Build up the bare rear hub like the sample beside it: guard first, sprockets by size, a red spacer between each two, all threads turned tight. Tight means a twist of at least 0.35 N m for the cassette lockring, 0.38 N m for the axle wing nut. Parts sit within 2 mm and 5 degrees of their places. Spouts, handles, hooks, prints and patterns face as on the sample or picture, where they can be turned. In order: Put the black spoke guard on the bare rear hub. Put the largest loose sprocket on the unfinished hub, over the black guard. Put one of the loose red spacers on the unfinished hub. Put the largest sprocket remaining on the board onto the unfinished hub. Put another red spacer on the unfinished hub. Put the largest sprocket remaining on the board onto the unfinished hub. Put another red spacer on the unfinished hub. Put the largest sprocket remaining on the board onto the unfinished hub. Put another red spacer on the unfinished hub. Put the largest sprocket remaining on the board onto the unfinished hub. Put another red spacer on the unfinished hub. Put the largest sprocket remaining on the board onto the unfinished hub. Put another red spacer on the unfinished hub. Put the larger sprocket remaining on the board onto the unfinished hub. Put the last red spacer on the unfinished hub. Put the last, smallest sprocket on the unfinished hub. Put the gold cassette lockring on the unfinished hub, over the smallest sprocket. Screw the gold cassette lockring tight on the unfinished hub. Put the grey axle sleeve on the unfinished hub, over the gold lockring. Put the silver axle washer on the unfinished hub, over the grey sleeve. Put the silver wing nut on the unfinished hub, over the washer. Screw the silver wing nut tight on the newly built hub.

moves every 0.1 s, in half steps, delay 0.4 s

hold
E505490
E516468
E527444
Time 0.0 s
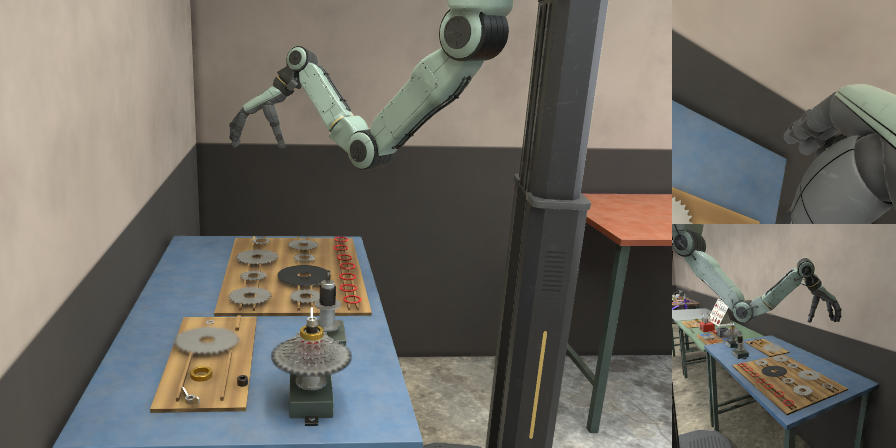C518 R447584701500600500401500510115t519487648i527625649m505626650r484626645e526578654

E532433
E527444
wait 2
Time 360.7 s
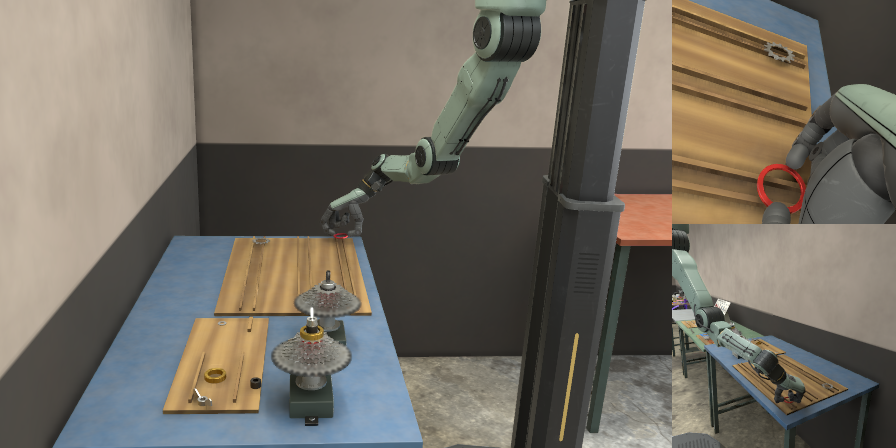C518 R509664728496597478402500520022t523527629i522584631m508552580r487549571e570583663

R498462478
R498456460500496500500
R498458446500494500500
R495460434498494500500t500502499
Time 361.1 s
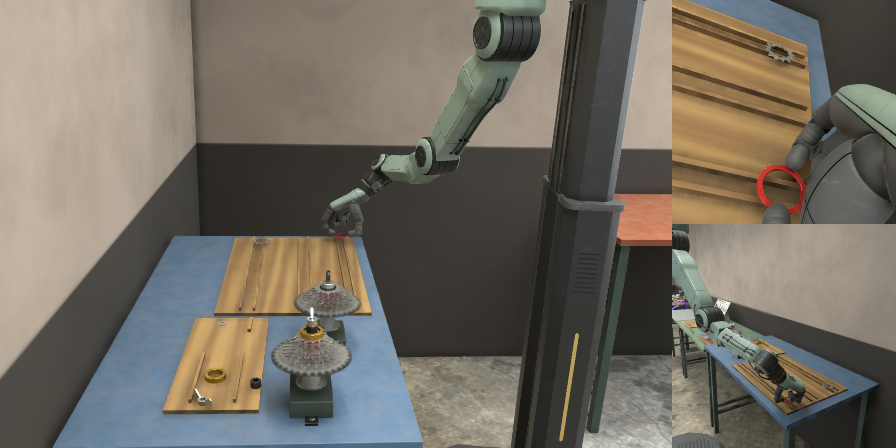C518 R509664728495597478402500520023t522526629i523583631m508552581r487550572e571583663

R494458422498492502500
R495458412498490502500t500503499i501496498m500501499r500500499
R494460404498490500500m500501498r500501498
R492462400498490500500t499502499m500501497
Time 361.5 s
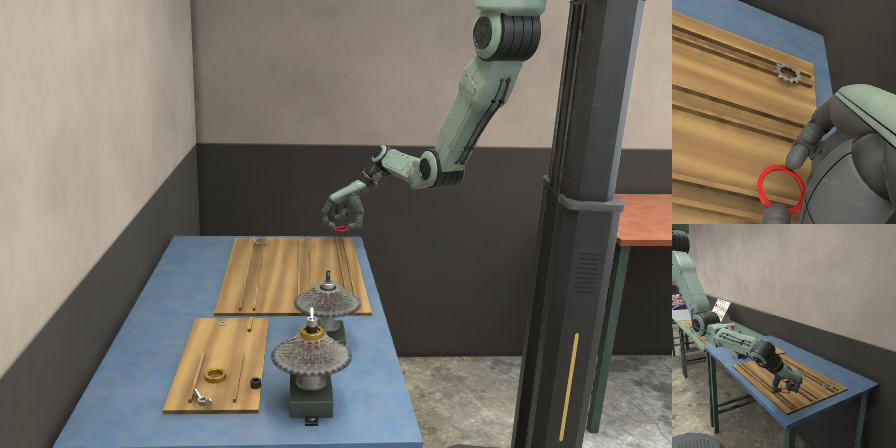C518 R509655721496598479402500518023t522526629i522583631m508552581r487550572e573591652

R491466396496488500500r500501498
R493468396496486502500
R493470396498486502500
R493472396498486500500
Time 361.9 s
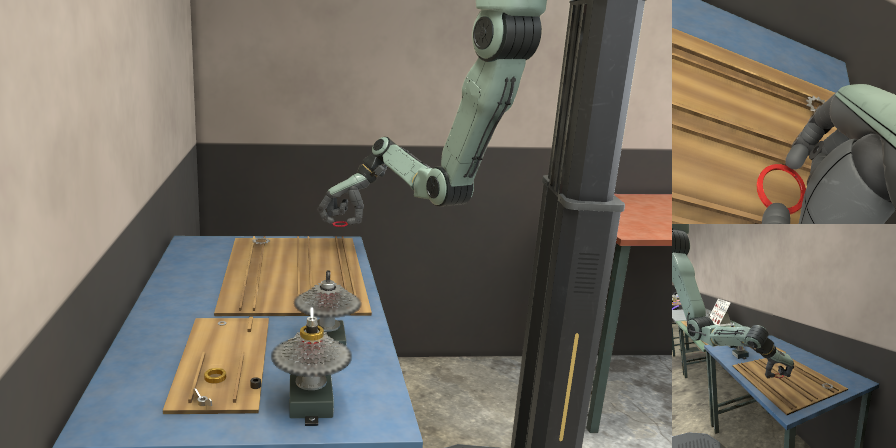C518 R508644699496598479401499511023t523527629i523584631m508553580r487550571e577600634

R493472396496486500500
R493474394496486502500
R493476394498486502500
R493478394498486502500
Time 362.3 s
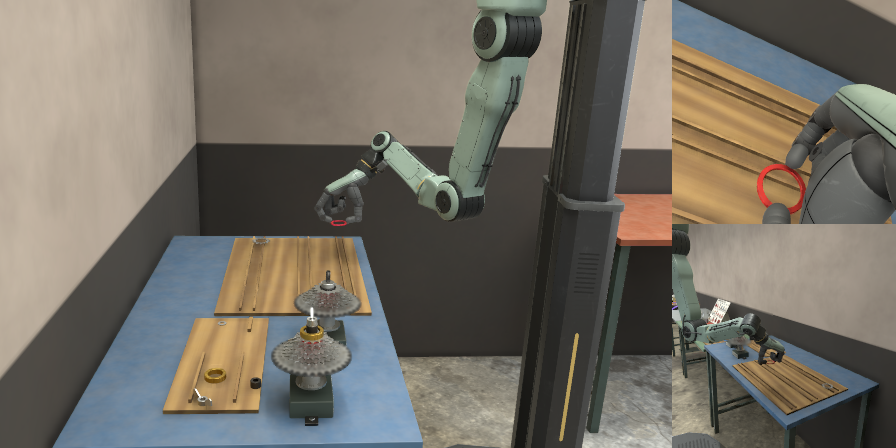C518 R506638679497598479400498503023t522527629i523584631m508554578r487551570e580603623

R493480394496486502500
R493480394496486500500
R493482394498488500500
R493484394498488502500
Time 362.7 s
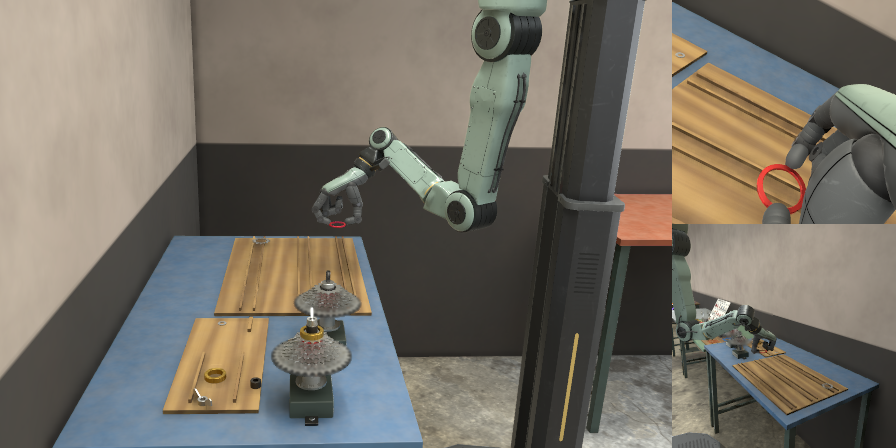C518 R505632656499598478400497493023t522527629i523584631m508554578r487551570e585606611

R493484392496486502500
R493486392496486502500
R491488392498488502500
R491490392498488502500
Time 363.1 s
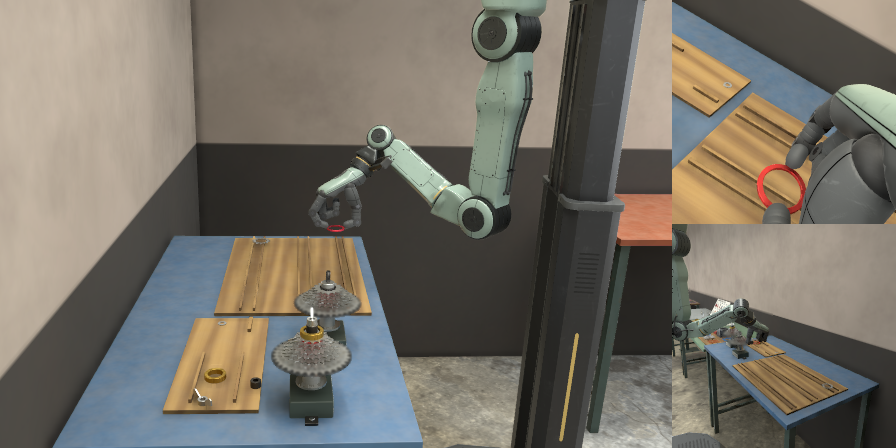C518 R504627632500598478402497483023t522527629i523584631m508554578r487551570e592606602

R493492392498488502500
R493494394498490502500
R493498394496492502500
R494502398496492502500
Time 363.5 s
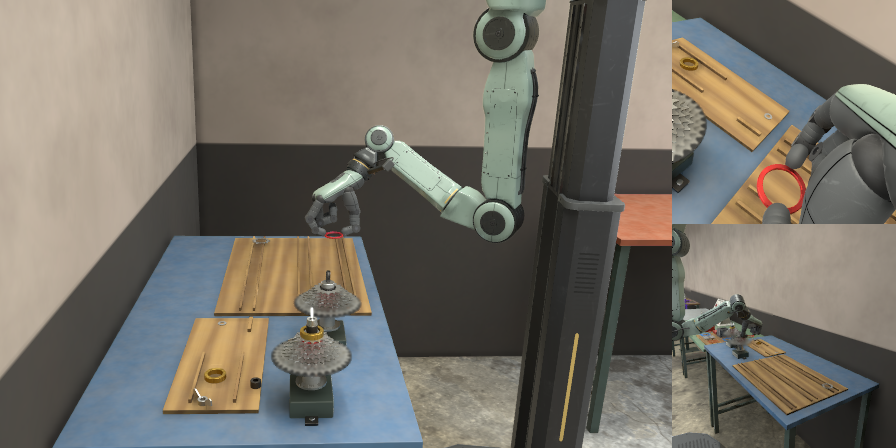C518 R502624605502597478404495472023t522527629i523584631m508554578r487551570e600606598

R494506404498492502500
R493510412498494502500
R493518434
R496522458498498500500
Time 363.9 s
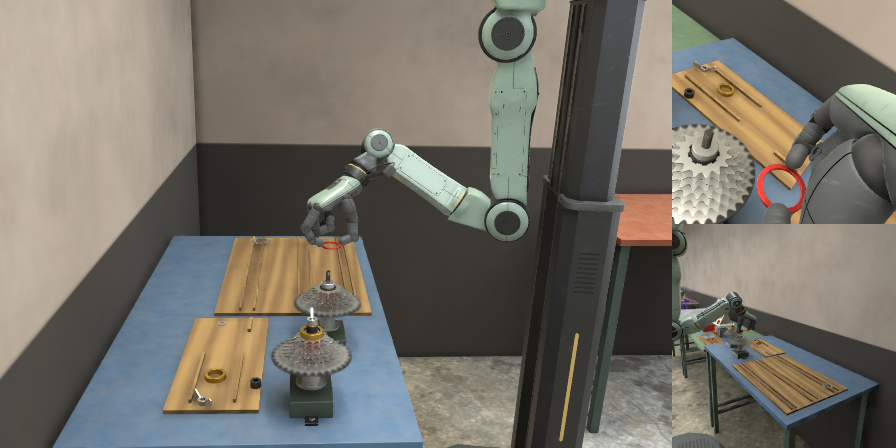C518 R501623585503597478406495466023t522527629i523584631m508554578r487551570e603606600

R498514480
R499504494t499501499
Rt499500499i500497499m500500501r500499501
Rm500499502r500499502
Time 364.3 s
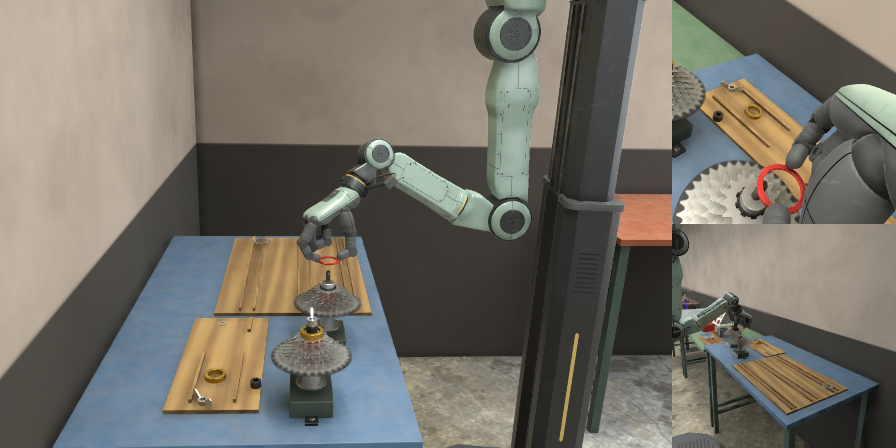C518 R500625566503597478408494462023t522527629i523584631m508554578r487551570e603606603

R500504500t500501499m500499503
R500516500r500500502
R500528500
R500534500
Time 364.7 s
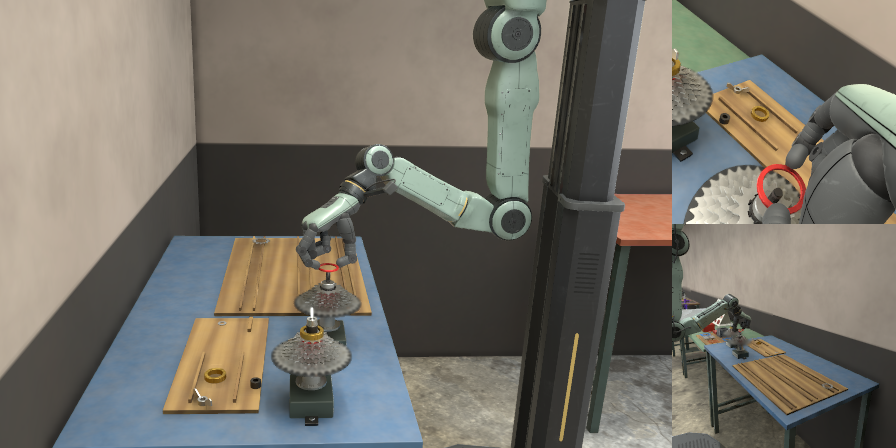C518 R500627564503597477408494461023t522527629i523584631m508554578r487551570e603606603

R500534500502500500500
R500532500
R500526500
R500514500
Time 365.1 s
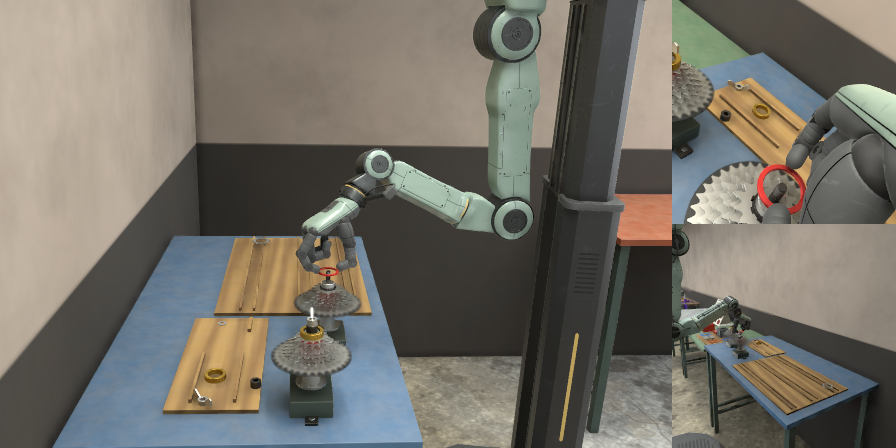C518 R500630563503597477408494461023t522526629i523584631m508553581r487550572e604606603

hold
hold
Rt500501500
Rt500501500i500499500
